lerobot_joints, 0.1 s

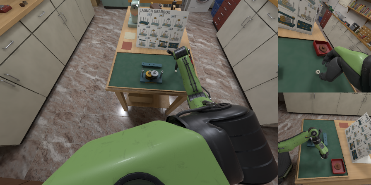R joints 19 34 91 -93 61, 517 -465 66, 0 0 -100, 38 -93 0, 29, tips 15 25 124, 24 69 125, 6 68 125, -10 40 66. Torso joints 685. Base. Camera 110 -18 639, 43 -13 -89, -29 -96 0
{"j1.pos": 18.8, "j2.pos": 33.9, "j3.pos": 90.7, "j4.pos": -93.3, "j5.pos": 61.1, "grip.pos": 30, "thumb_x.pos": 15.0, "thumb_y.pos": 25.0, "thumb_z.pos": 124.1, "index_x.pos": 23.6, "index_y.pos": 69.0, "index_z.pos": 125.2, "middle_x.pos": 5.9, "middle_y.pos": 68.4, "middle_z.pos": 125.2, "ring_x.pos": -10.0, "ring_y.pos": 39.8, "ring_z.pos": 65.7, "t1.pos": 684.6, "forward.pos": 0.0, "left.pos": 0.0, "turn_left.pos": 0.0}

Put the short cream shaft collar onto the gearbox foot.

{"j1.pos": 18.0, "j2.pos": 33.6, "j3.pos": 90.1, "j4.pos": -91.1, "j5.pos": 61.0, "grip.pos": 28, "thumb_x.pos": 15.0, "thumb_y.pos": 27.0, "thumb_z.pos": 124.2, "index_x.pos": 23.6, "index_y.pos": 68.0, "index_z.pos": 125.2, "middle_x.pos": 5.8, "middle_y.pos": 67.8, "middle_z.pos": 125.2, "ring_x.pos": -9.9, "ring_y.pos": 39.8, "ring_z.pos": 65.8, "t1.pos": 684.5, "forward.pos": 0.0, "left.pos": 0.0, "turn_left.pos": 0.0}
